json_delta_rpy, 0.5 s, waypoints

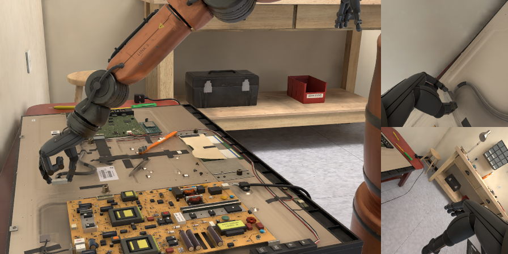R 428 27 339, 0 0 -100, 100 0 0, 81, tips 13 -10 103, 18 89 104, 3 90 105, -11 90 102. L 218 792 54, 4 0 -100, 8 -100 0, 15, tips 13 -20 104, 13 -59 105, 5 -37 54, -9 -35 49. Camera -674 725 443, 93 -22 -31, -23 -97 1

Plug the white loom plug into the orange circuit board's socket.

{"right": {"position": {"x": 0.0, "y": -0.2, "z": 0.0}}, "left": {"position": {"x": -35.8, "y": -52.1, "z": 13.3}, "rotation": {"roll": -2.0, "pitch": -0.3, "yaw": -0.2}, "grip": 0.00, "thumb": {"thumb_x": 1.9, "thumb_y": -22.5, "thumb_z": -6.9}, "index": {"index_x": 3.2, "index_y": 20.4, "index_z": -6.7}, "middle": {"middle_x": 0.0, "middle_y": -0.5, "middle_z": -0.9}, "ring": {"ring_x": 0.0, "ring_y": -0.4, "ring_z": -0.9}}}
